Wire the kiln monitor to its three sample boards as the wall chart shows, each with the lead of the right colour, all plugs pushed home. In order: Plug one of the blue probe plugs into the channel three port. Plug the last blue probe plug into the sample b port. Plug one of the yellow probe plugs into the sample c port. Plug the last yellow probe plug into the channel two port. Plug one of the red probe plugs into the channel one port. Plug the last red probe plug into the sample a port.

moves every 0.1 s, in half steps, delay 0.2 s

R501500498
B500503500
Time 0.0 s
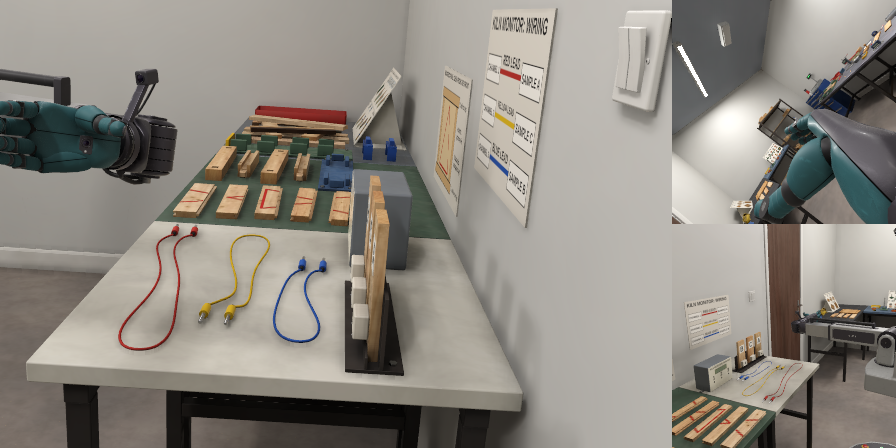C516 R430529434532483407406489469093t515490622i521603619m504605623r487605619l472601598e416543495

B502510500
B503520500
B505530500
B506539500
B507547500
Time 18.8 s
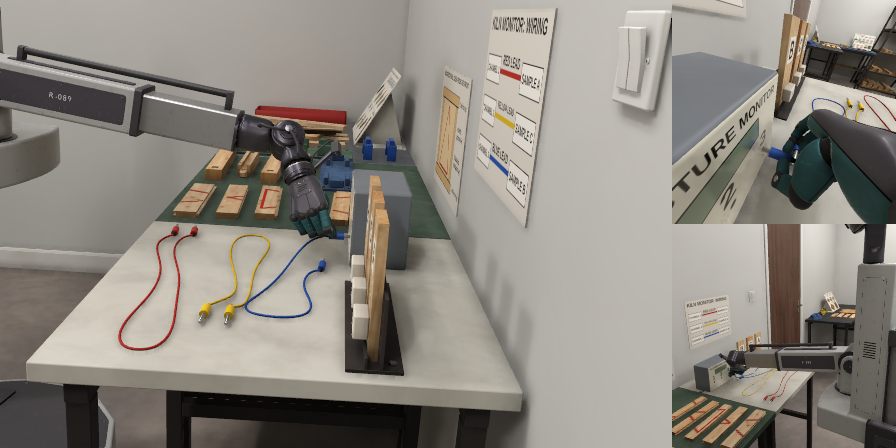C516 R505605589548588498496500400000t516536605i519557603m507533570r492529564l483531557e455559619

R518502500
R521502500
R521502500
R520502498
R517502499
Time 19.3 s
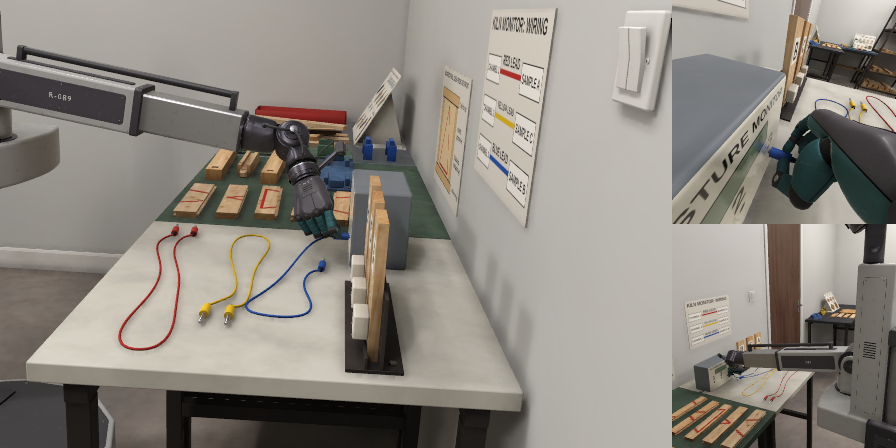C516 R508605589548588498496500400000t516536605i519557603m507533570r492529564l483531557e457559619

R517502499t504520485i504482486
hold
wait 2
R507502498
R501502498
R496502499
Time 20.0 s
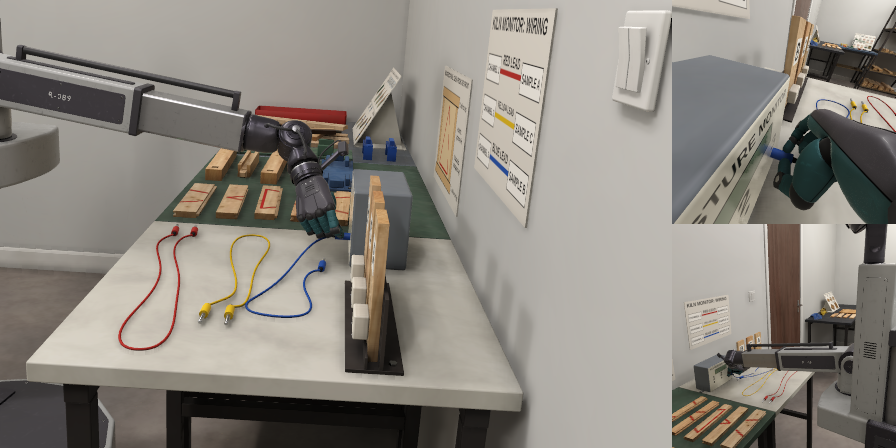C516 R509605589548588498496500400000t515537604i519557603m507533570r492529564l483531557e458559619

R493502499
Rt504518486i504483488l501500500
Rt503519486
Rt503520485i504482487
hold
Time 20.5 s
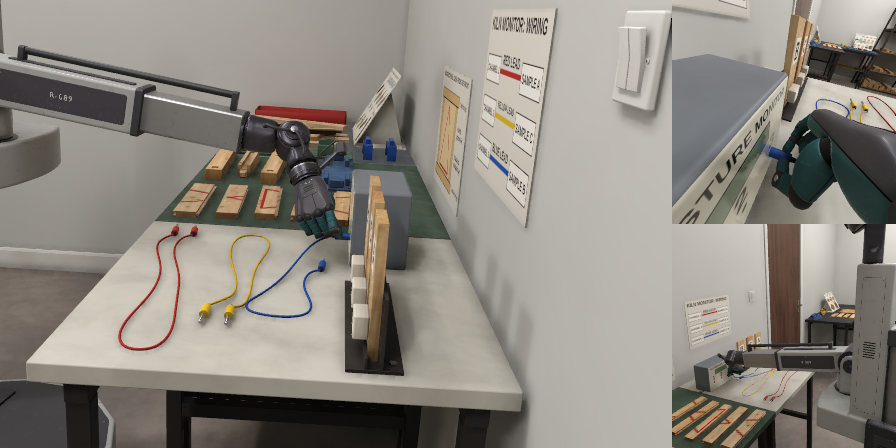C516 R508605589548588498497500400000t517536605i519557603m507533570r492529564l483531557e457559619

R500500500
hold
R498500499
hold
R501500498
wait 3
Rt503520486i504483487
R498500499t501510494i502491495
R496500499t500499500i500501500r500500499l501500500
Rr500500499l501500500
Rr499500500l500500501
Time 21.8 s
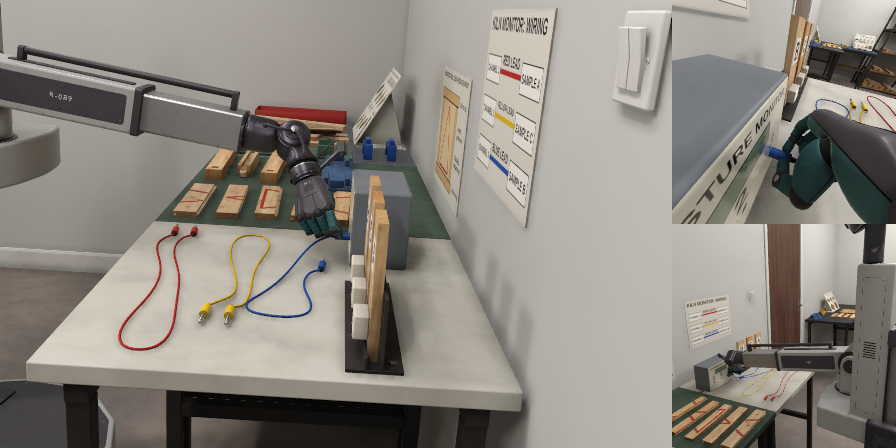C516 R508605589548588498496500400000t516536605i520557603m507533570r492529564l483531556e457559619

Rt500499499i499500500r499500500l500500501
Rt500498500i500501500r499500500l500500501
Rt499494499i499505501m500500502r500500501l501500501
Rt500493500i499508501m500501508r500499505l501500505
Rt501496499m499502509r500499507l500501509
Rt501500499i499503500m499502509r500502509l500500506
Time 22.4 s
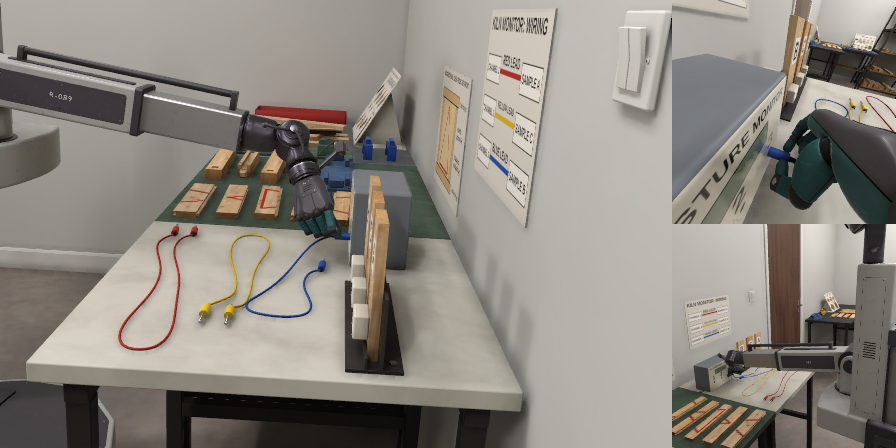C516 R508605589548588498496500400000t516532605i519561604m507533570r491529565l482531557e457558619

Rr500502506l501500506
Ri500499501m500501503r500502505l501501505
R496492499i500499500m500501503r500501504l500502506
R488482498500498500500i500499500m500501503l500501502
R485476496500490500500m500501503l500501502
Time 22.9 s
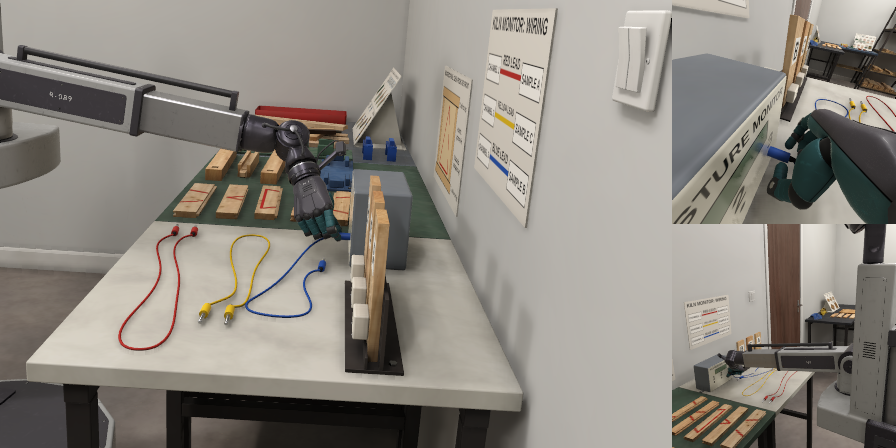C516 R508605589548588498496500400007t517529604i518567605m506534581r492530575l483531567e457559619

R487480491500480497500m500501503
R489486485500470497500m500501503
R490488481501464496500l500500501
R491490477501464496500
R492494475501462496500
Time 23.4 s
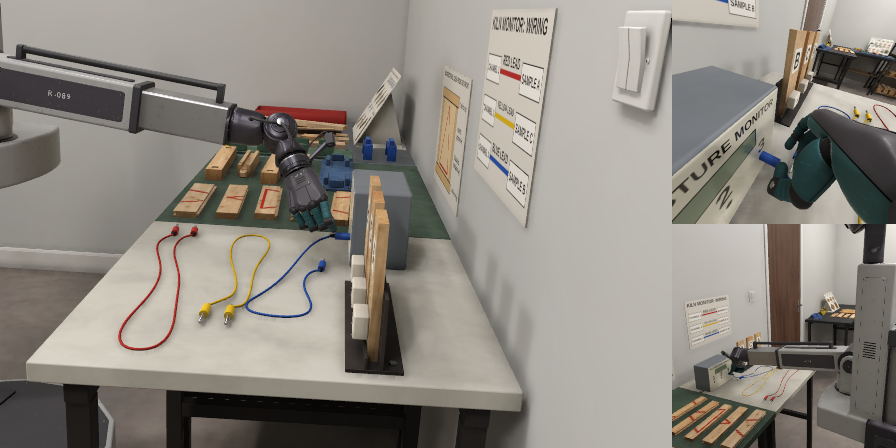C516 R505600588549587504510500400007t517530604i518566605m507536585r492531578l482532570e450555615

R495498472503462497500
R495500469503462497500
R496502471503464497500
R496502471503462497500
R499504470504462495500
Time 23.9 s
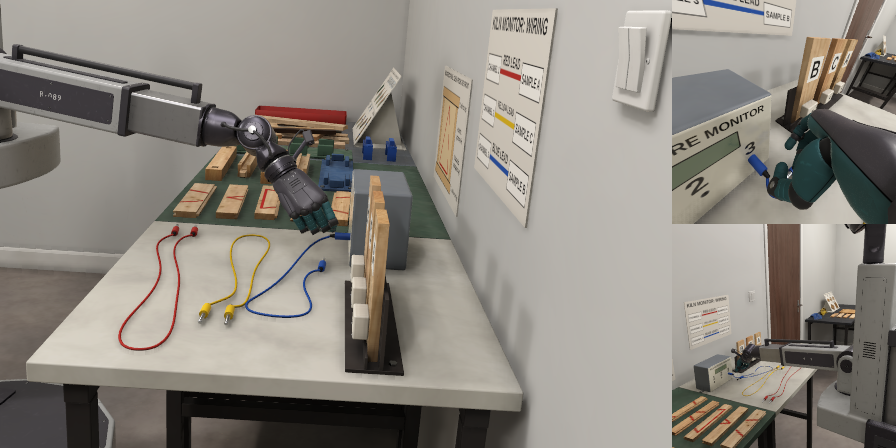C516 R503598582547586522542500409007t517530604i518566605m507536586r492531578l482532570e440554600

R499504470504462495500
R499506470503462497500
R499506473503464497500
R500508472503462497500
R502506473504462498500
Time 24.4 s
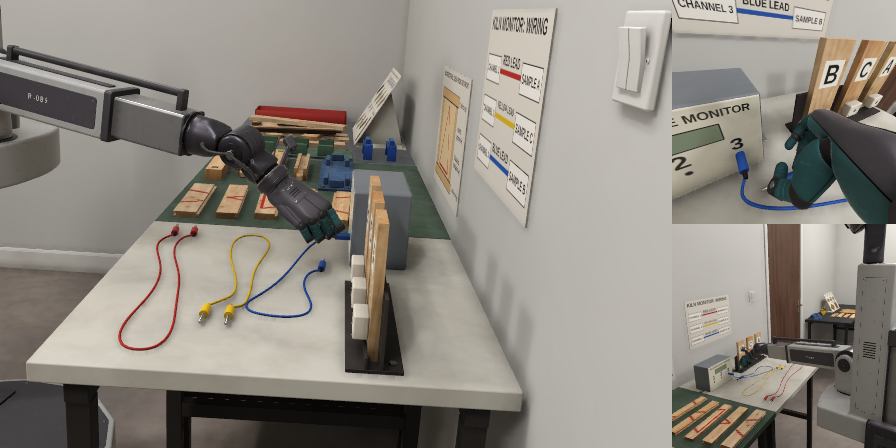C516 R502599575539584538570500428007t517530604i518566605m507536586r492531578l482532570e437556582

R502506473504462498500
R502506473504462498500
R500508472504462498500
R500508472504462498500
R501508474504462498500
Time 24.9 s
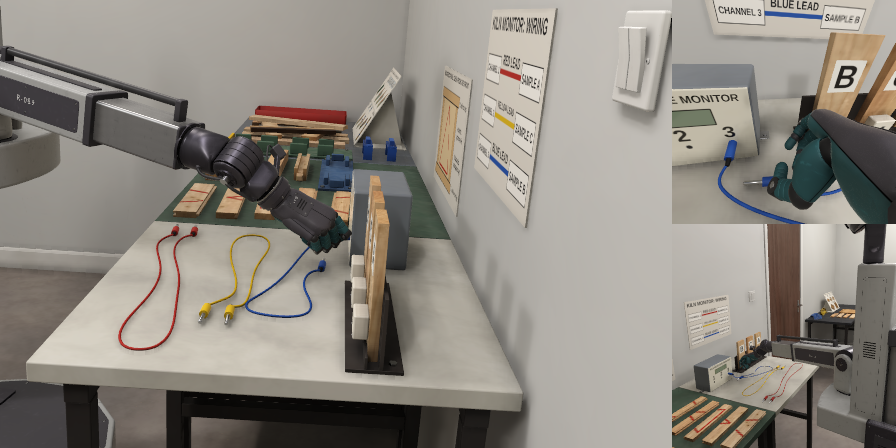C516 R501601569526582552590500456007t517530604i518566605m507536586r492531578l482532570e440558564

R502506476506464500500
R501506474504466501500
R501506477504470501500
R501504483503478500500
hold
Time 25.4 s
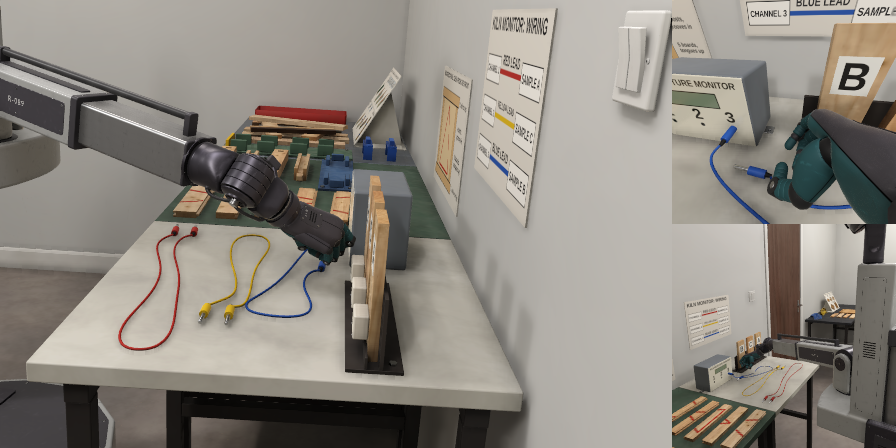C516 R501603563508579560599500487007t517530604i518566605m507536586r492531578l482532570e448561546

hold
hold
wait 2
R502500501
hold
hold
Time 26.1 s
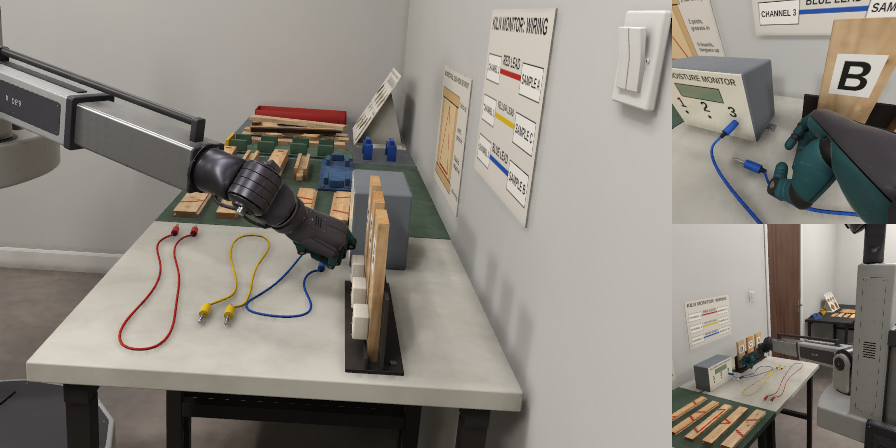C516 R500603561502579562600500497007t517530604i518566605m507536586r492531578l482532570e451562541

R500502503
R498508514494502500500
R497516529489504501500
R495526543483506501500
R497536550480506502500
R497540544483506501500
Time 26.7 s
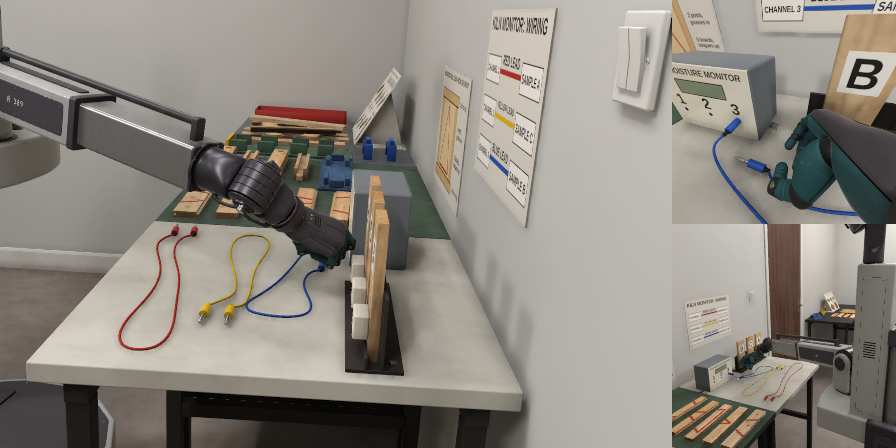C516 R500605564503581559600500495007t517530604i518566605m507536586r492531578l482532570e450562546

R497540531489504501500
R500532516494502500500
R502526507
R502514501
hold
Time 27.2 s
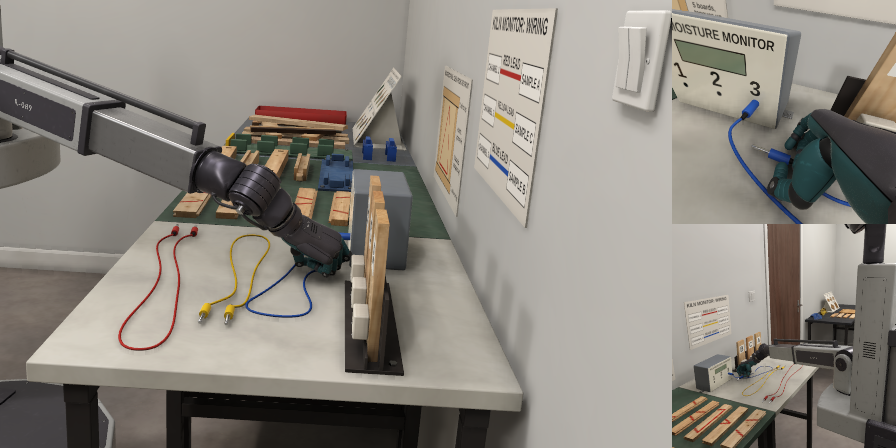C516 R499614573504587548600500491007t517530604i518566605m507536586r492531578l482532570e448567559

Ri500500501
hold
hold
Rt500504500i500497500
Rt500505500i500496500
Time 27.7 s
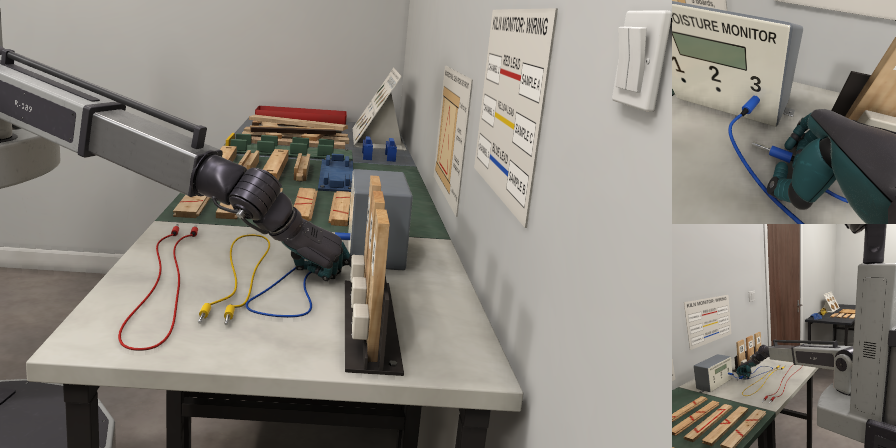C516 R500616573504588548600500491006t517530604i518566604m507536586r492531578l482532570e448568559

R500506500i500496500
Ri501496500
Ri501496500
Rt499502501i500498500
Rt500499500
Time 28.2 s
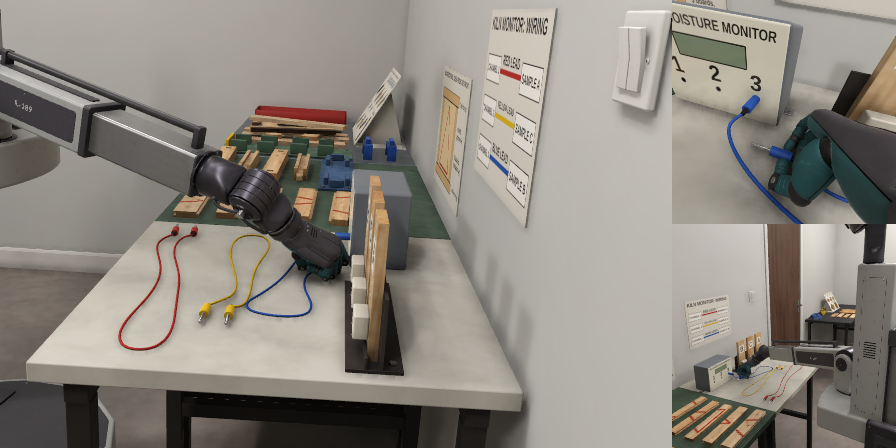C516 R500616573504588548600500491000t518534603i519561604m507536586r492531578l482532570e448568559

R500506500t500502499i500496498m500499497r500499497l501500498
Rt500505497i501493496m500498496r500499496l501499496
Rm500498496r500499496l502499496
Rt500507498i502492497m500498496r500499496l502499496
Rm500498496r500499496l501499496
